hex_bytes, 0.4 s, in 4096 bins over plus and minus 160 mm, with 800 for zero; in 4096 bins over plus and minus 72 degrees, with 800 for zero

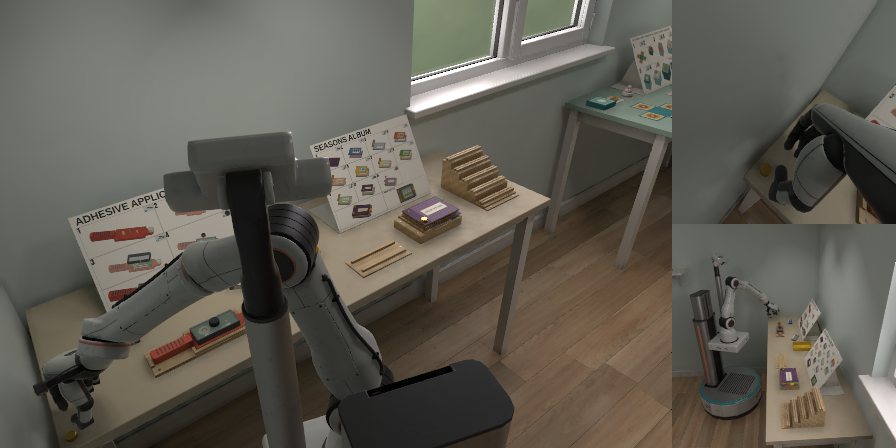R -597 890 663, -14 97 -18, -79 0 62, 18, tips 24 39 155, 24 95 157, 9 62 105, -14 56 94, -30 56 84. Base. Camera 924, -2 54 84, 100 4 0

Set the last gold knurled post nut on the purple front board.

80E7DF89F7F8826816DF7800800800800800800800800800800800800800800800800800800
